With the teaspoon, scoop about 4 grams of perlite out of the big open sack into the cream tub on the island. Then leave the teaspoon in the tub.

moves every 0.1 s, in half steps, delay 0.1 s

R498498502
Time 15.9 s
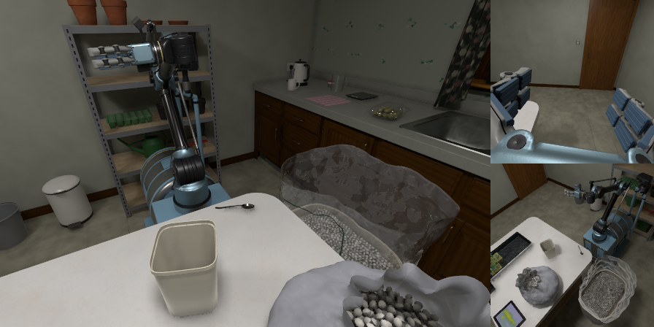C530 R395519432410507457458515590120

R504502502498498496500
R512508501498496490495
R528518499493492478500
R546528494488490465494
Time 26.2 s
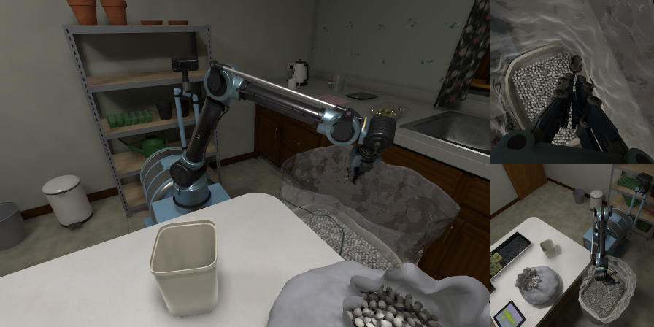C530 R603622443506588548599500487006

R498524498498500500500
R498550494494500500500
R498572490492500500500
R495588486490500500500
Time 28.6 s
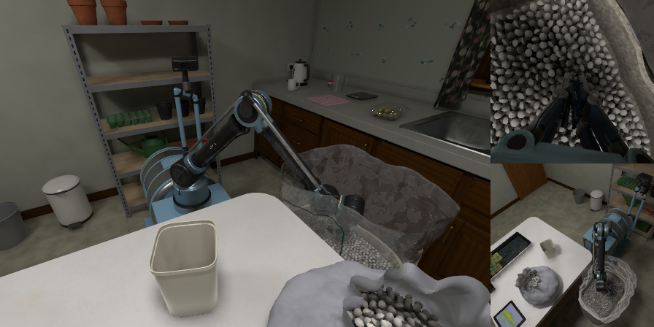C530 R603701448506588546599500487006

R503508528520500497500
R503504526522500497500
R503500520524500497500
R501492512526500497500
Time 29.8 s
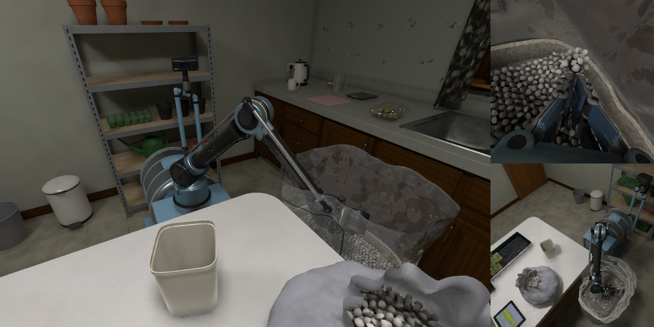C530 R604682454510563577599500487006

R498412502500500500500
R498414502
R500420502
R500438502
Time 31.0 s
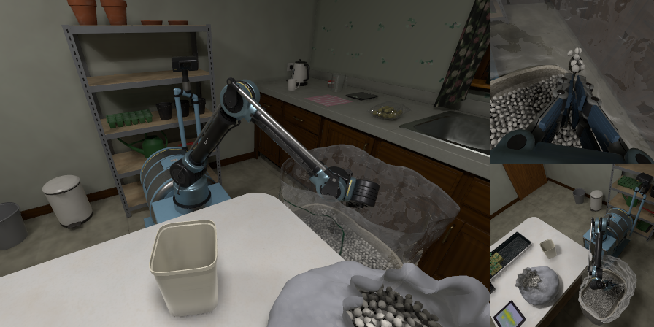C530 R604655455510563577599500487006

R498436502500504500500
R498414502500504500500
R498398502500506500500
R496390502500506500500
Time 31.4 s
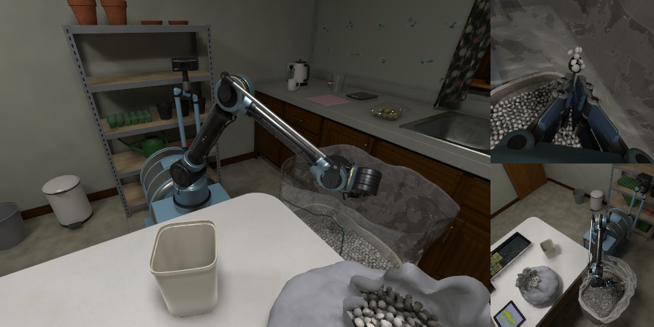C530 R603637454512563576599500484006

R494388500502506498500
R488388493502508498500
R477392481502510500500
R464400466502512500500
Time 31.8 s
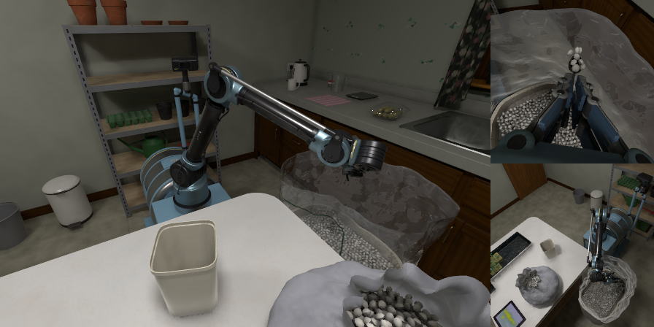C530 R601616453516563576598500479006

R456412452502512498500
R445426441500514498500
R437438433500514500500
R432450425500514500500
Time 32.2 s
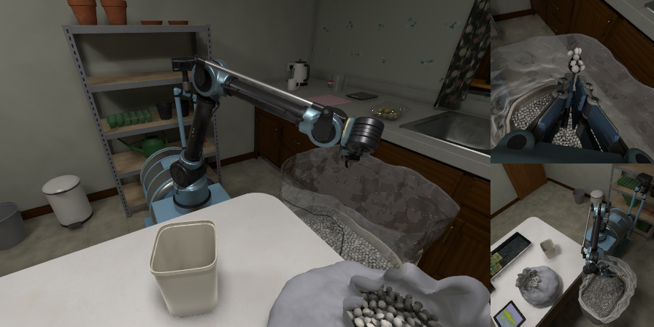C530 R589597439525563574595500469006

R430460421500514500500
R428468421500514500500
R426476420500514500500
R426482418500514502500
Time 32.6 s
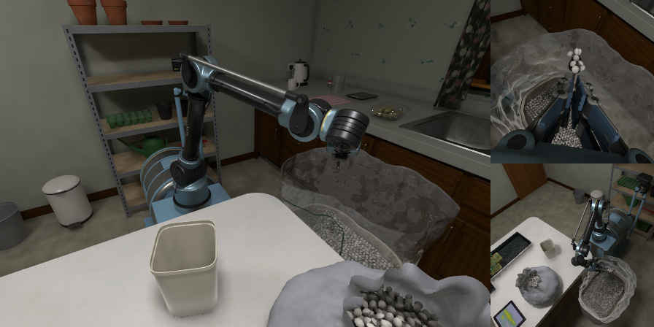C530 R577591424532563571592500460006

R426484416500514502500
R426486418500514500500
R426486418500514500500
R426486418498514500500
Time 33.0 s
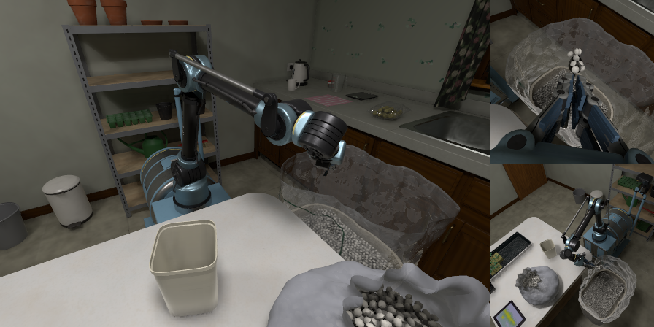C530 R559587403540562567586500449006

R426488416498514500500
R424488416500514500500
R424488416500512502500
R424486418500512502500
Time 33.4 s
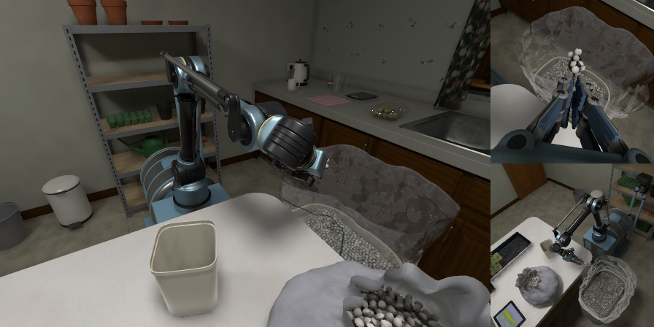C530 R546585387546562563581500441006

R426488416500514500500
R426488416498516500500
R426488416498514500500
R424486418500514500500
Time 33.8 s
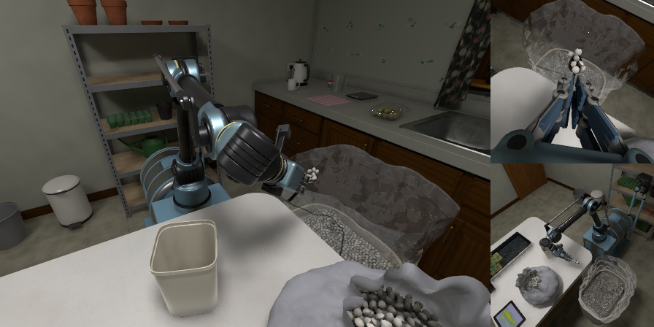C530 R530582368552563558574500433006

R422488420500514500500
R418490424500516500500
R414490428500516500500
R409490434500518500500
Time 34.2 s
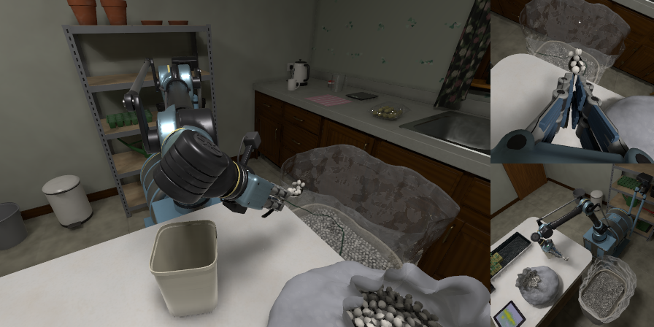C530 R514580351558562552566500425006

R403492443500518502500
R397494451498520502500
R394496459498520500500
R388496471500520500500
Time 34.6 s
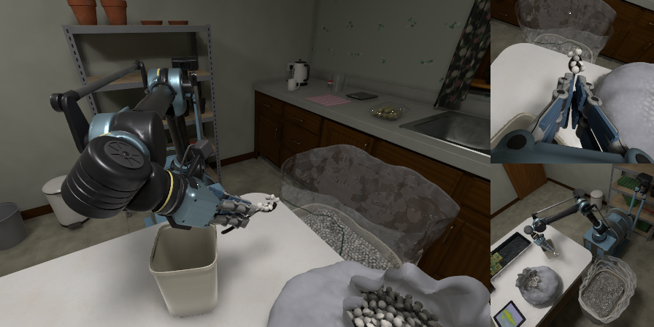C530 R493578339565563543555500417006

R387498478500520500500
R389500483500520502500
R393500487500520502500
R407500491500518500500
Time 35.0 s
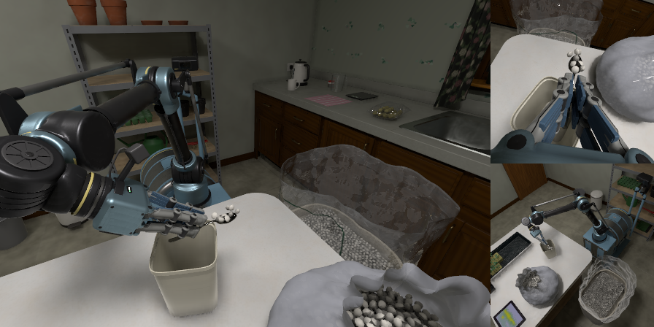C530 R470578333571563533542500409006

R424500494500514500500
R448500495500508502500
R468498498500504502500
R486498501500502500500
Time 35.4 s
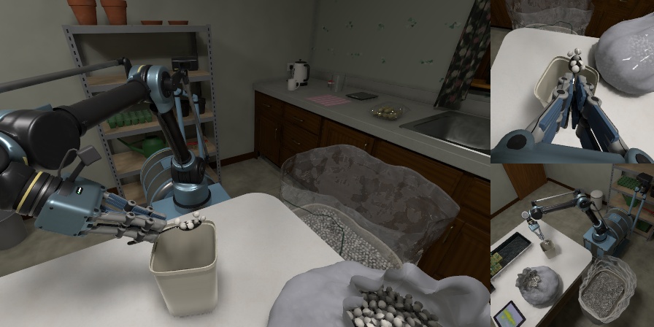C530 R456578331573563526534500406006

hold
hold
hold
R500500502496500506500
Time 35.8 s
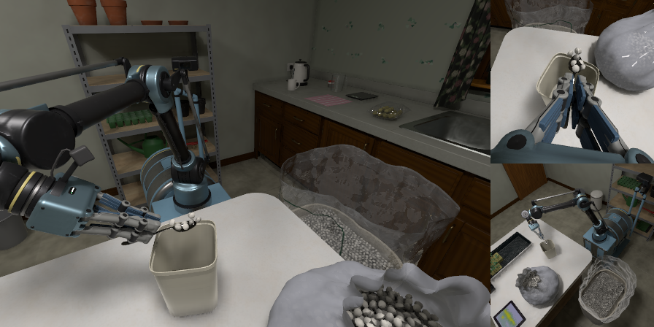C530 R455578331573563526533500406006

R500504502495500512500
R504508504493500522500
R506510506491500530500
R510510507488500535500
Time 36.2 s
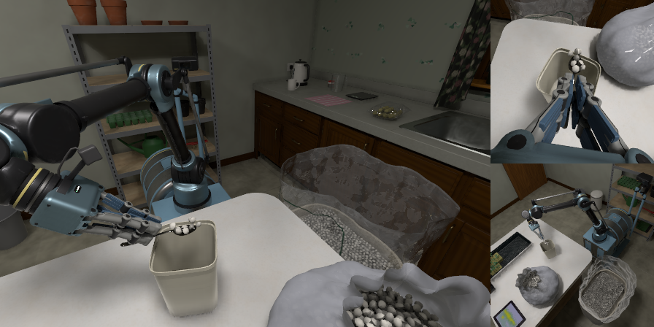C530 R456580331565572523533500406006

R512512505488500535500
R514512505488500535500
R516510507488500535500
R518510509488500535500
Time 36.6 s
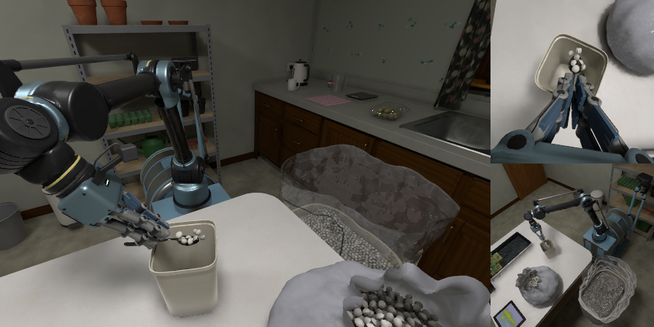C530 R459583332544588516533500406006

R520512509488500535500
R518510509488500535500
R518510509488500535500
R518510509488500533500
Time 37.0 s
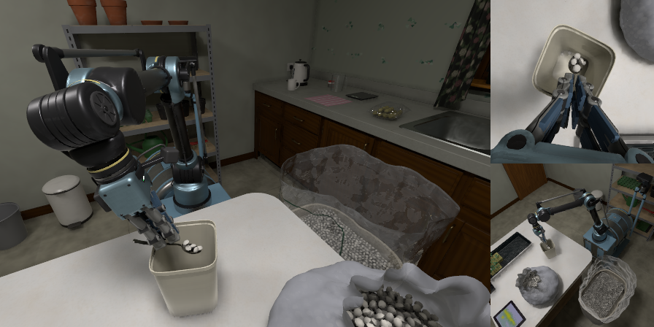C530 R463586334517598506533500406006

R518512509490500533500
R518512507490500535500
R518512507490500535500
R518514509488500535500
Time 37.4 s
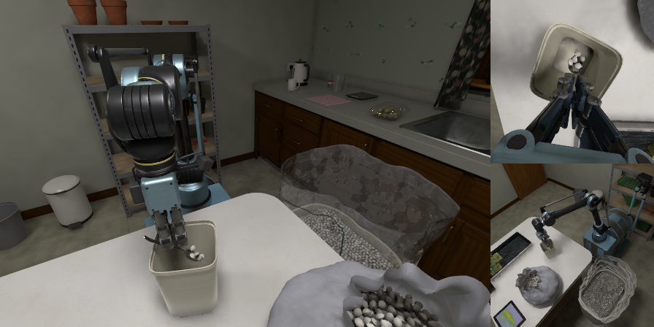C530 R467589335495600499533500406006

R518516509488500533500
R518516507490500533500
R516518507490500533500
R514514507491500524500
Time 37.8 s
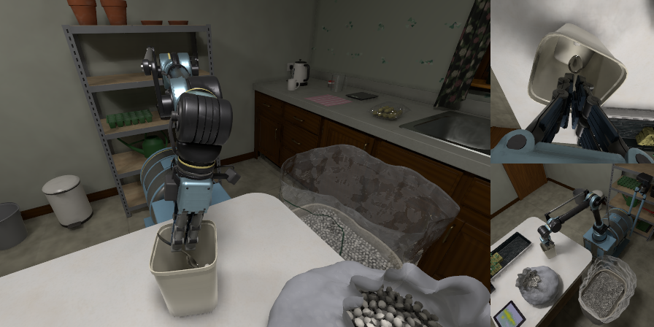C530 R471593337470595490533500406006

R510508505495500516500
hold
hold
R498498502500500500500
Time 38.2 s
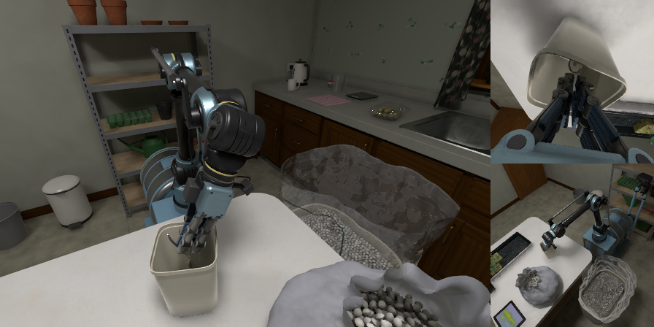C530 R472595337460591486533500406006

hold
R498494502
R496484502502500494500
R492470500503500488500
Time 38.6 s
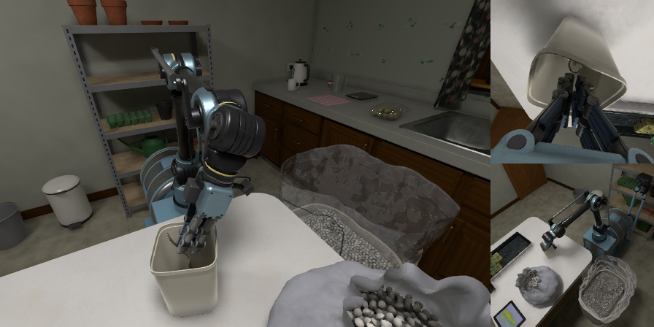C530 R472595337461591486533500406006

R484450497507500478500
R480432495511500469500
R476422495510500465500
R476422495510500463500
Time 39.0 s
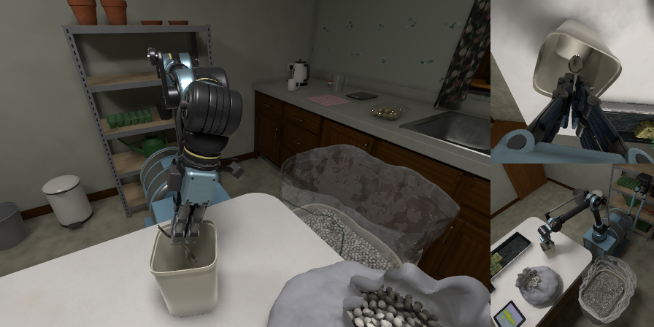C530 R469581336481598494533500406006

R478426497510500463500
R486432503510498465500
R513450525511492469500
R543470550509486476500
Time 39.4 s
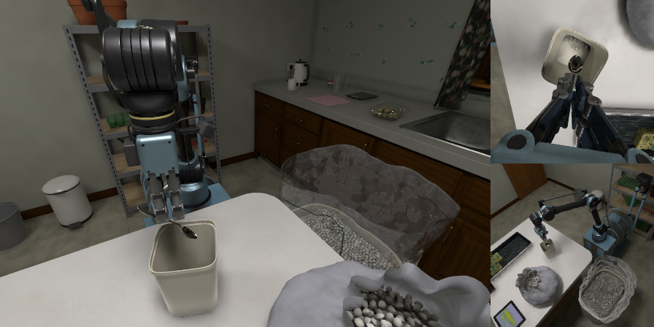C530 R466568336504600501534500406006

R570492571507482484500
R586506584505480488500
R596514587505478490500
R597514589506478492500
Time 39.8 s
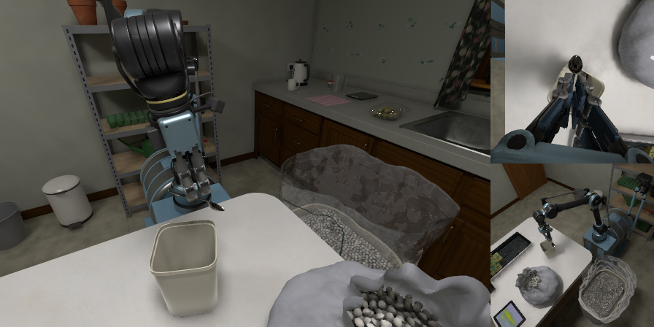C530 R482568352514599507547500411006

R596514587506478492500
R597512589506478492500
R599514589506478492500
R599514589508478492500
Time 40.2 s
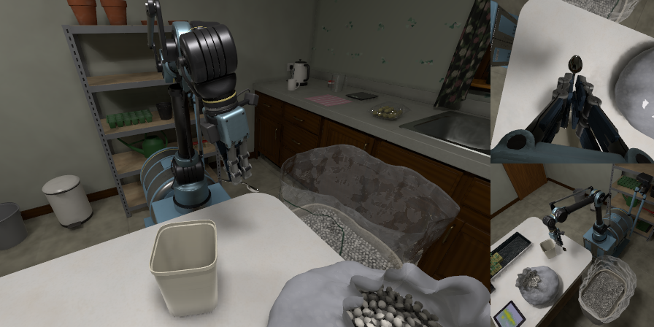C530 R502571370518598513560500420006

R598516587508476492500
R599516589508476492500
R599514589508478492500
R600514587508478492500
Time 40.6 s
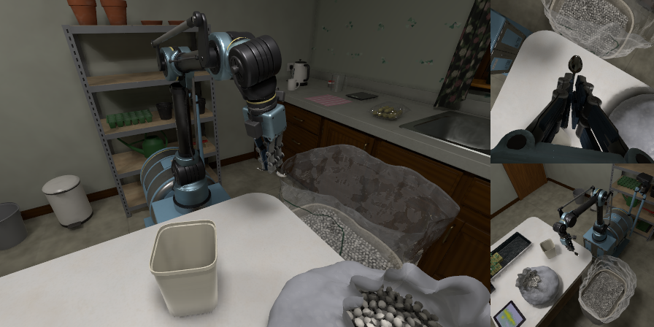C530 R523575389519596521573500432006

R603514589508478492500
R603516589508478494500
R601516589510478494500
R603516589510478494500
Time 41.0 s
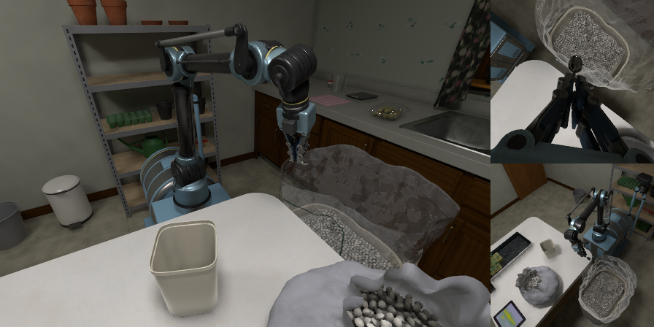C530 R544578408519594529583500445006

R603516589510478494500
R605518589508478496500
R603522589510478496500
R600530587510478496500
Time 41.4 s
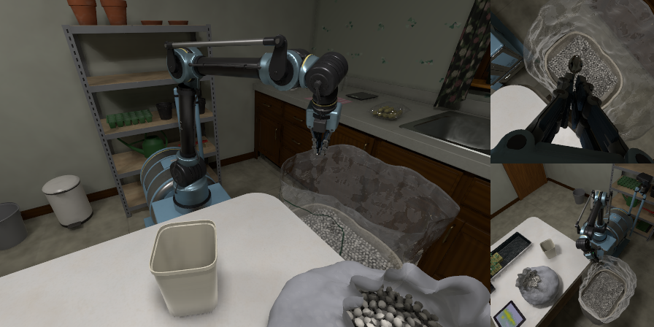C530 R569583429516591539592501461006

R596544581510478496500
R588562576508478496500
R571586561506480496500
R552606543504484498500
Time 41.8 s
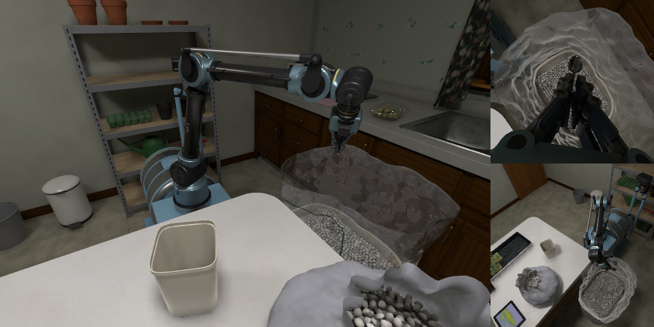C530 R585594444512588546597500475006

R531618522502486500500
R514622509502488500500
R504612502500492500500
R500594502498494500500
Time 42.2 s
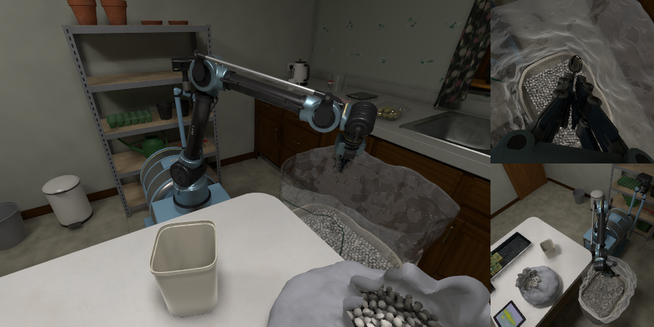C530 R591619448508587549599500484006

R500566502
R500538500500496500500
R500516502
hold
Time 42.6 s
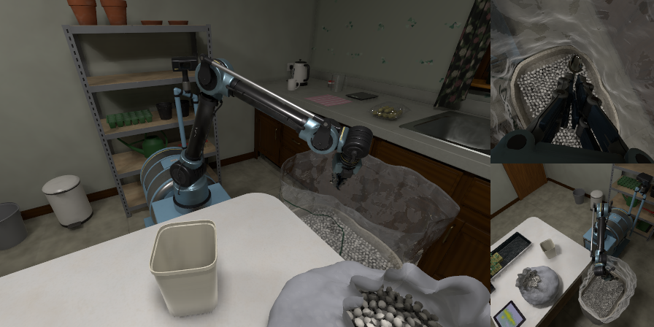C530 R591633447507587549599500487006

hold
hold
R500508500498500500500
R498524500496500500500
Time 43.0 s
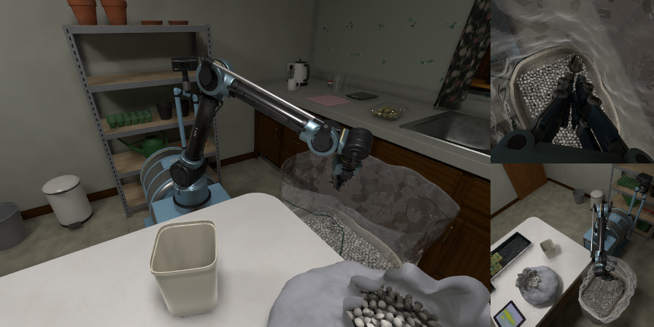C530 R592634447506587548599500487006

R498550498494500502500
R498570498490500502500
R500588498488500503500
R500594498486500501500
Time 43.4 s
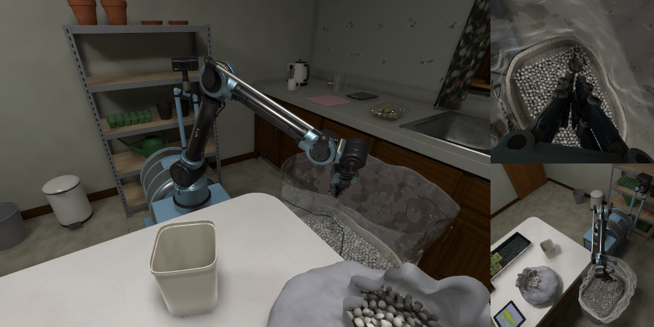C530 R591649447505590543599500487006

R500598496486500501500
R498598496486500503500
R498598496488500503500
R498596498488500503500
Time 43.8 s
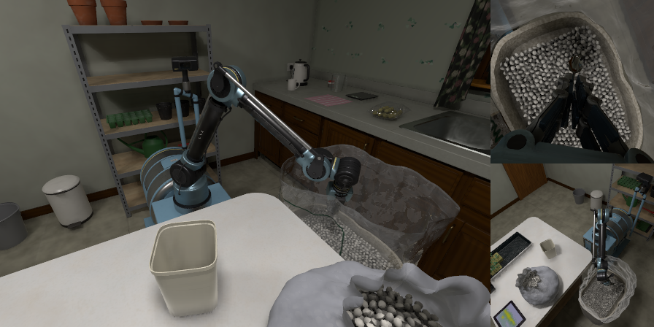C530 R591674446504594533599500487006

R500590504490500502500
R500582510494500500500
R501564516498500500500
R503544522502500500500
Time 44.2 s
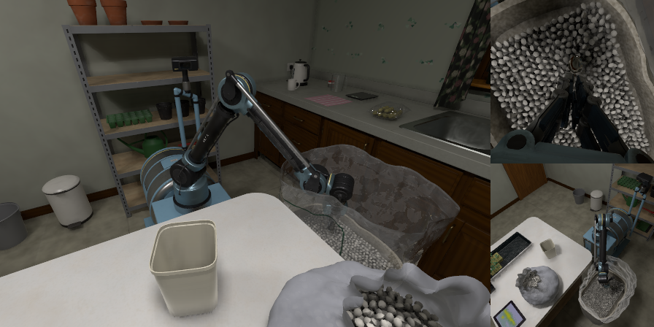C530 R591689447504595530599500487006

R503532526506500500500
R503530526506500500500
R503526524506500500500
R503524526508500498500
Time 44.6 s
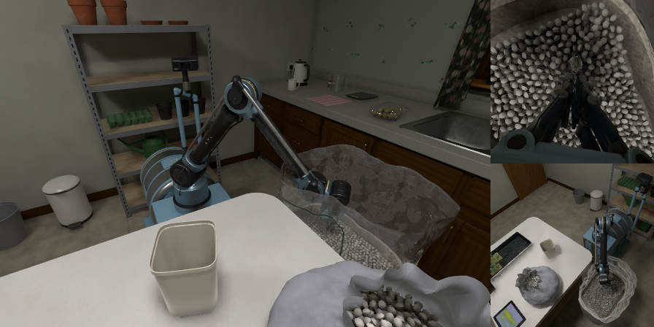C530 R592696453504594534599500487006

R503518528512500497500
R503512530512500497500
R505508528514500499500
R503506530514500499500
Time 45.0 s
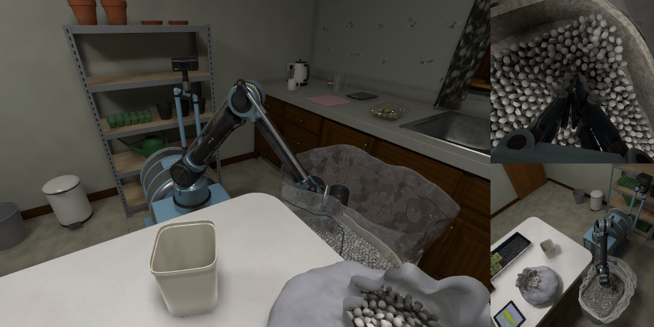C530 R593700459505591542599500487006

R503506530514500497500
R503502530512500497500
R503488522508500500500
R503474514
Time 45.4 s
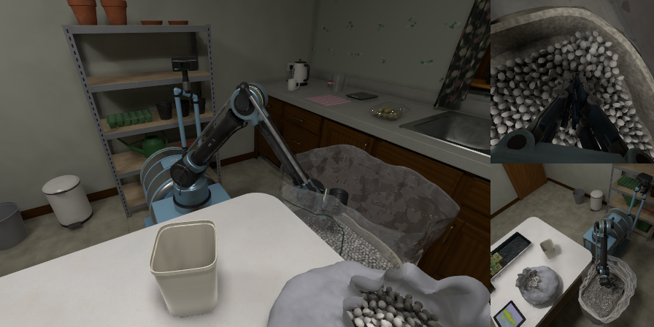C530 R594699465506587550599500487006

R500466510498500500500
R500464508496500500500
R500466506496500500500
R500468504494500500500
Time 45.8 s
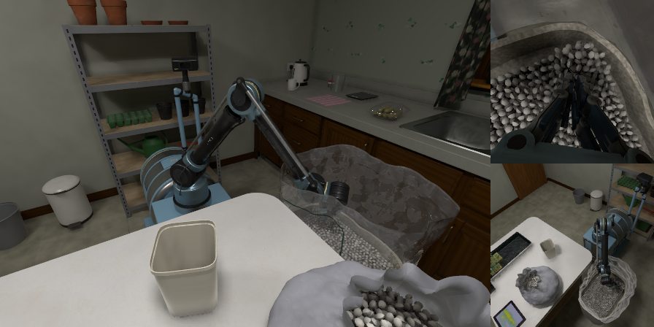C530 R594692466506588547599500487006

R500466504494500500500
R500466504494500500500
R500464504
R500462502502500498500
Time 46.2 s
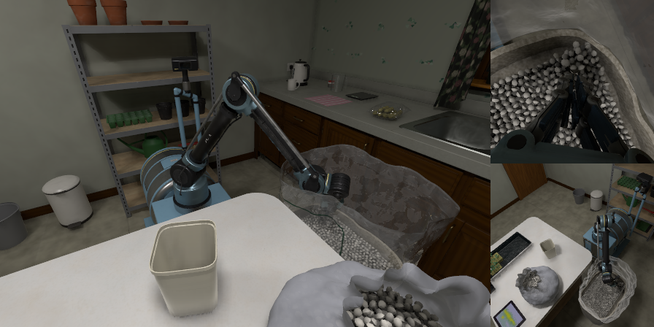C530 R594686466505590544599500487006

R498460496514500497500
R496456490528500497500
R497454486536500494500
R497454486538500494500
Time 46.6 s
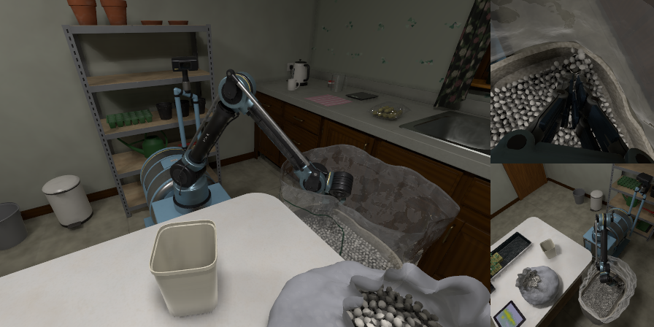C530 R594677464508581559599500487006

R498450490538500494500
R500444492534500494500
R500436494524500497500
R498430498514500499500
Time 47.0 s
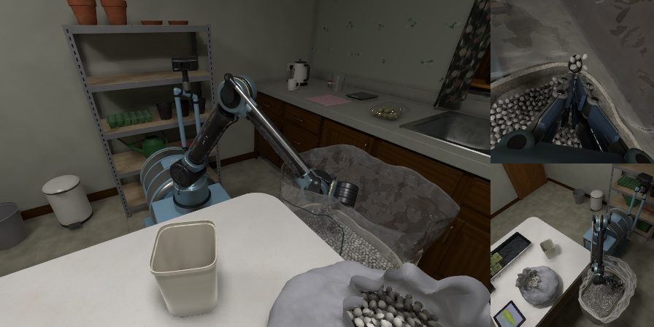C530 R593663462510564576599500487006

R498442500
R500462502
R500480502
hold
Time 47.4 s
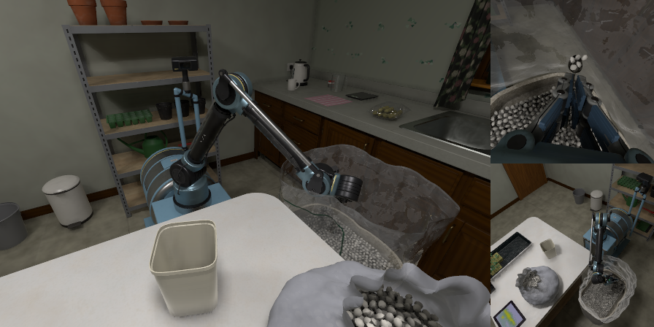C530 R593656462510563577599500487006

hold
hold
hold
hold
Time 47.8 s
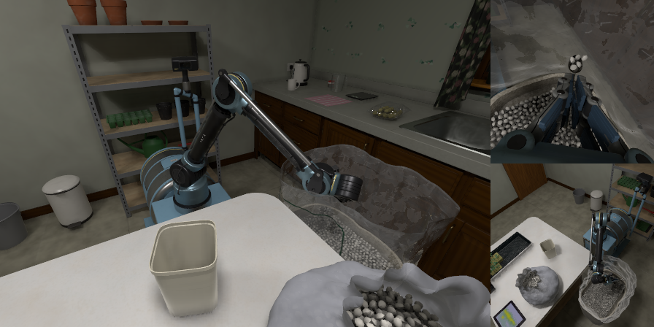C530 R593656462510563577599500487006

hold
R500488502
R500476502
R498456502500502500500
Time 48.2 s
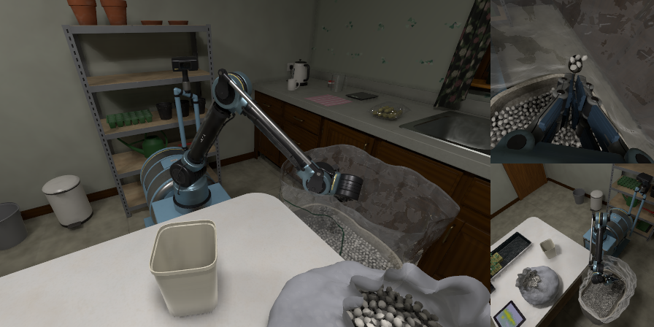C530 R593654462510563577599500487006

R496436502500504498500
R496414502500506498500
R496400502500506500500
R496392502500506500500
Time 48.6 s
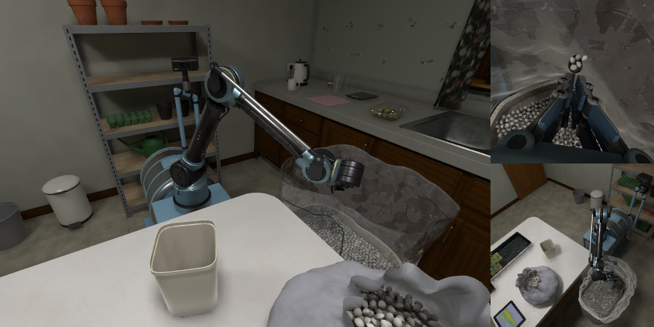C530 R593634462513564576599500483006

R496388500502506500500
R490388493502508500500
R481392483502510498500
R468402466502510498500
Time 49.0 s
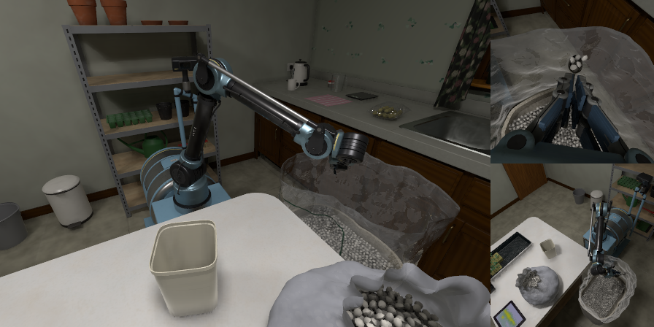C530 R590611459518563575597500477006

R457412450502512500500
R449426438502514500500
R443438431500514500500
R438450423500514500500
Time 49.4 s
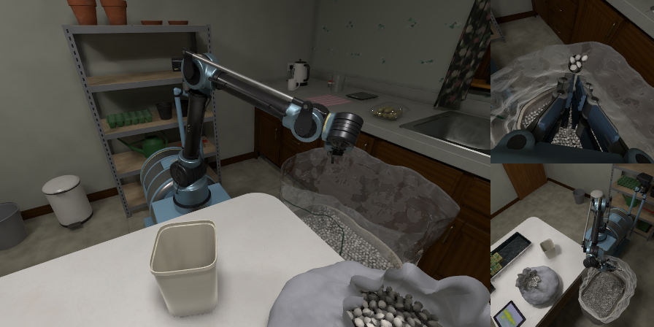C530 R580597447524563574595500469006

R436460417500514500500
R434468415500514500500
R434476415500514500500
R432482413500514500500
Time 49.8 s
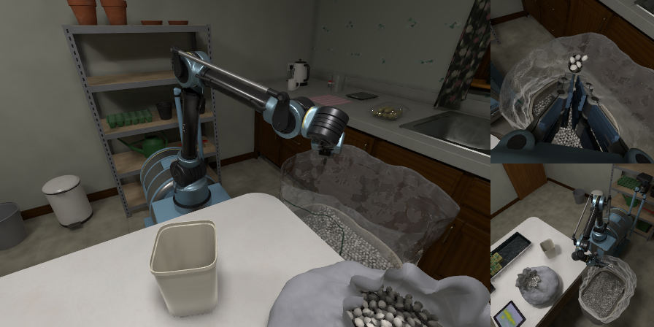C530 R565590426533562571591500458006

R432486411500514500500
R432486413498514502500
R432486413498514502500
R430488413500514500500
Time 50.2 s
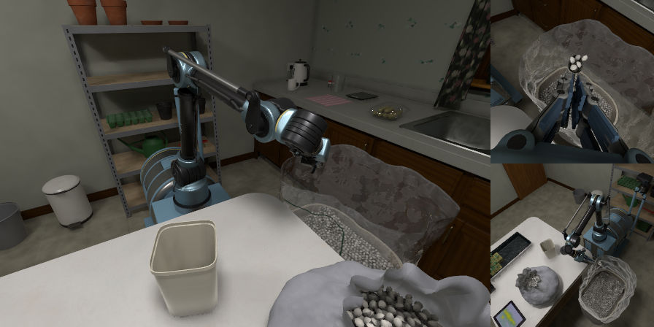C530 R553587409539563567586500450006

R430488411500514500500
R432488411500514500500
R432488411500514500500
R432488413498514502500
